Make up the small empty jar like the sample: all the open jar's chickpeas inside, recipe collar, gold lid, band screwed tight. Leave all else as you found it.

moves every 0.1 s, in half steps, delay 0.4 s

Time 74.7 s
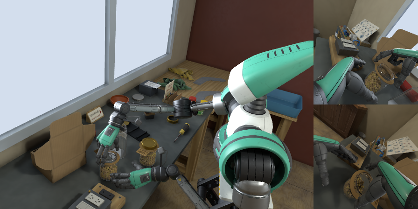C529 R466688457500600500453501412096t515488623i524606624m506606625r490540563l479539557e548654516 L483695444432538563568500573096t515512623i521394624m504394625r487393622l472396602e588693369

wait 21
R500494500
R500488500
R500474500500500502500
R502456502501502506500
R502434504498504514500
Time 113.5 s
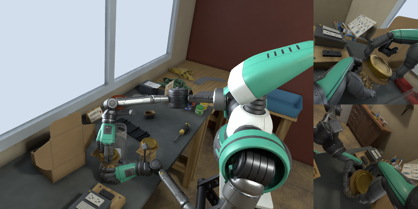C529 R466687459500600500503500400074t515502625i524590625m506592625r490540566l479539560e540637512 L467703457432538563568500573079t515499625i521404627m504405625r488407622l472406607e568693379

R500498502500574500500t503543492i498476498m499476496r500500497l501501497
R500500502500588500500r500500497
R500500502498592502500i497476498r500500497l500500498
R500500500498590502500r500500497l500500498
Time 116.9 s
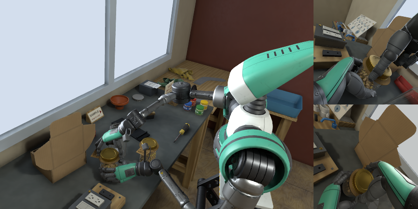C529 R466687459500600501400500501086t515497625i524598626m506598625r490542559l478541553e545635525 L467703457432538563568500573079t517499625i521405627m504406626r487408622l472406607e568693379

R498498498498410498500m500498500r500500502
R498498498498408500500
R498498498498402500500l500499501
R500500498498412500500
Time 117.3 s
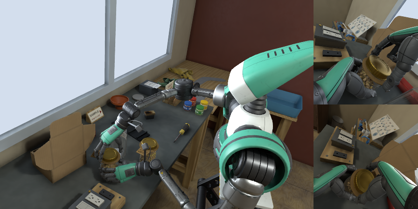C529 R467687459500600502424501435088t515496625i524598626m506600625r490540564l479540558e547633530 L467703457432538563568500573079t517499625i521405627m504406626r487408622l472406607e568692379

R502498496498450502500
R500498500500484502500
hold
Lt498457494
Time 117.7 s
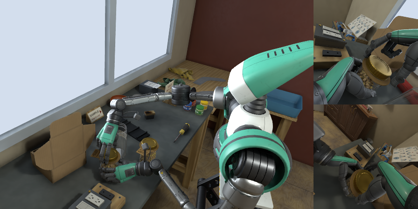C529 R466687460501600501481501402087t515496625i524597626m506598625r490540566l479539559e542637519 L467703457432538563568500573079t516499625i521405627m504406626r487408622l472406607e568692379

Rt500503500i500496500m500495500
Rt500508500i500491500m500490500
R498500500502502500500t500510500i500489500m500488500
Rt500509499i500496499m500495500
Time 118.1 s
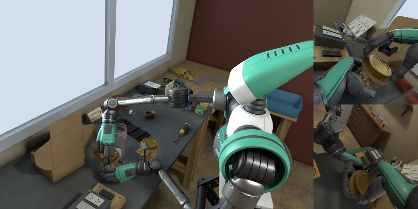C529 R466687459500600500503500400087t515496625i524597626m506598625r490540566l478539560e540636512 L467703457432538563568500573079t516499625i521405627m504406626r487408622l472406607e568692379

R498500500500502500500t500502500i499499500m500498500
R498500502500508500500t500520500i499491500m500490499r500500498l501501498
R498500502500520500500t501536497i498482500m500481497r500500497
R500502500500538500500t502543494i498478499m499477496l501500497e518500548
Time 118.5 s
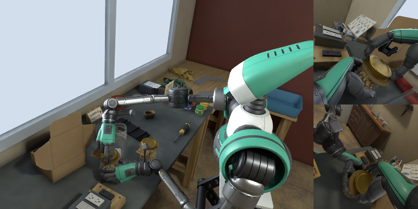C529 R466687459500600500503500400074t515502625i524590626m506591625r490540566l478539560e540636512 L467703457432538563568500573079t515499625i521405627m504406626r488408622l472406607e568692379

R500502500500558500500t503543492i498476498m499475495r500500497l500500497
R498502502500572500500r500500497
R498502502500578500500t503543492r500500497l500500498
R498502502500578500500r500500497l501501498
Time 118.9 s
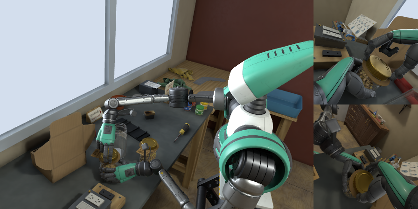C529 R466687459500600500496500400072t515504625i524590625m507591625r490540564l479539558e540637515 L467703457432538563568500573079t515499625i521405627m504406626r487408622l472406607e568692379

R500502502500580500500
R500502502500580500500r500501497l500501498
R498502504502578502500
R498502504502574502500m499475496l500500498e493484493
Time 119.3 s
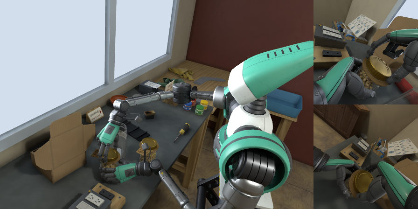C529 R466687459500600500451500413071t515505625i524589625m507591625r490540561l479539555e545636527 L467703457432538563568500573079t514499625i521405627m504406626r488408622l472406607e568693379

R500502504502570500500
R500502504502568500500r499501499l500501499
R500504504502566500500
R500502504502566500500
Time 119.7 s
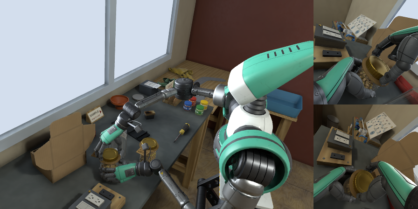C529 R466687459500600500412500453071t516505625i525589625m507591625r491541558l479541553e547632531 L467703457432538563568500573079t514499625i521405627m504406626r488408622l472406607e568693379

R500502504502562500500r500501499e479500460
R500502504502546500500 Lt502457494
R500502504502530500500
R501502506502524500500
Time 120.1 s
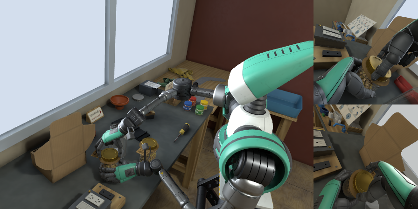C529 R466687459500600500400500500071t516504625i525589625m506590625r490542557l478541551e544631526 L467702457432538563568500573079t514499625i521405627m504406626r488408622l472406607e568693379

R503502506502524498500
R500500500500494500500 L500500500500500500500
R500500500t507544492 L500500500
Lt503457495
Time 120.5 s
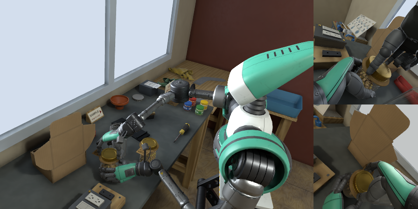C529 R466687459499600500406499533071t514504625i525589625m507591625r490543556l478542551e541632520 L467702457432537563568500573079t514499625i521405627m504406626r488408622l472406607e568693379

hold
hold
R502500500500514500500
R502500500500528500500
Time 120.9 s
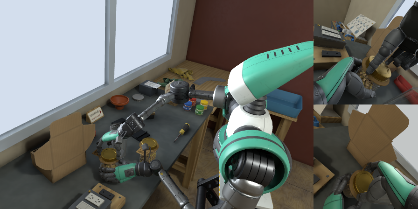C529 R466687459499600500406499533071t515504625i524589625m506590625r490543556l478542551e541632519 L467702457433538564569501572079t514499625i521405627m504406626r488408622l472406607e568693378

R500500500500536500500
R500500502500536500500t510544491 Lt505457495r500508500
R502500502500536500500e488498469
R502500502500536500500t515544492i496478498
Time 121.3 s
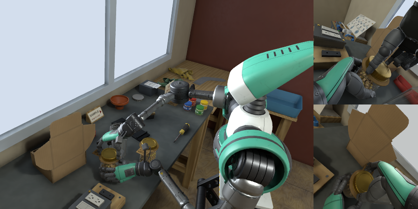C529 R466687459499600500407499536071t514504625i525589625m507590625r490543556l478542551e541632519 L467702457433537564569500572079t514499625i521405627m504406626r488408622l472406607e568693379

R500500500500496500500t518544492m497474495 L500500500500500500500
hold
Rt519545491i495479498
hold
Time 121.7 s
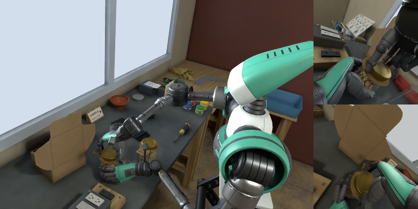C529 R466687458499600500418499557070t507504624i526588625m508591625r490543556l478542551e539633513 L467702457434537565570500571079t513500624i521406627m504406626r488407622l472406607e568693378

Lt506457495
Rt514537495i496482499m498480497 Lt505465497i499512501m500512499r500506500l500501501
Rt505514500i499493500m499492499 Lt502487501i500505501m500505500r500502500l500500501
Rt500499500i501500500m501500500 Lt500501500i500499500m500499500r500499500
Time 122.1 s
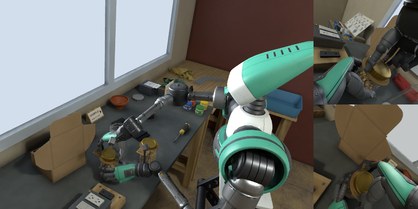C529 R466687459499600500416499554070t511504624i525588625m508590625r490543556l478542551e539633514 L467702457435537566572501570079t514499625i521405627m504406626r487408622l472406607e568693377

Rt500499500i500501500m500501500 Lt500501500m500499500r500499500l500499499
R502498500t501499500i500502500m500502500 Lt500501500i500499500m500498500r500498500l500496498
R502498500500504500500t501499500i499502500m500502500 L502498500t500501500i500498500m500498500r500497500l500495498
R500496500t501496500i499506500m500504500r500500501l500500501 Lt500505500i500495499m500495500r500494500l499493497
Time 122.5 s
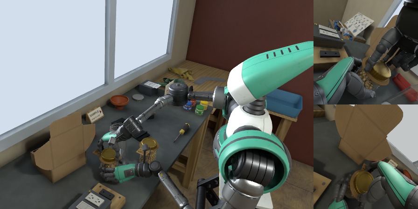C529 R466687458499600500416499554071t511503624i525588625m507591625r490543556l478542551e539633514 L467702457435537566572500570080t514500624i521405627m504405626r487407622l472406607e568693377

R500494500t502491500i499512500m499510500r500500503 L504496498t501512498i500487494m500489499r500487499l499489494
R500492500t503489499i499515498m499512500r500499503l501498505 L507496493t501516495i500479488m500485495r500483496l499485491
R502480500t503492499i499508499m499508500r500498507l500499503 L516490484t501514494i500483491m500486494r500486495l500487492
R500466500l500499502 L527484473t501509495i500490493m500491495r500491495
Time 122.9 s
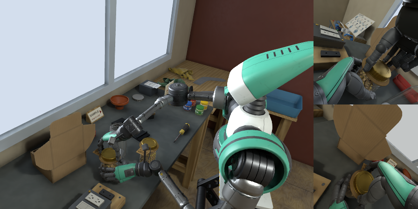C529 R466687459499600500417499555076t511501624i526591625m508594625r490543556l478542551e539633514 L467702457434537565570500571085t513503624i521402626m504403626r487405622l473407608e568693377

R500446500r500500504l501498503 L542476459i500500499l500496497
R502430500500498500500i500499500r500500502 L551472450t500501499i500504502l499496497e538494443
R502422500r500500502l501499503 L554468445e537490439
R500424500 L550470448e538486443
